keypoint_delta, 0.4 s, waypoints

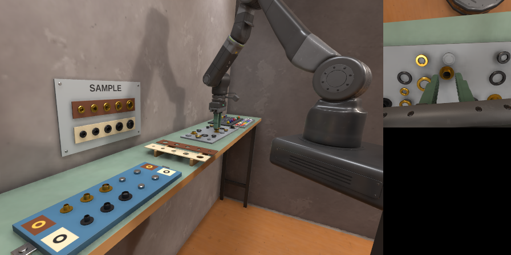R 138 201 984, 0 100 0, -46 0 -89, 30. Base. Camera 244, 1 22 98, 100 -5 0

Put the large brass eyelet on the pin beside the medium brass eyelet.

R501519501500499500500499500 B500500500
